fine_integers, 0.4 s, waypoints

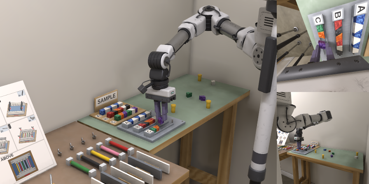R 483 290 64, -9 -3 -100, 96 27 -10, 19. Base. Camera -589 1162 701, 76 -54 -36, -57 -82 1
48306,28968,6413,-18678,-24554,1282,1891,0,0,0

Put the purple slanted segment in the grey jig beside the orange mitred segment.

48077,29228,6104,-18751,-24422,1209,1300,-7,-19,-1
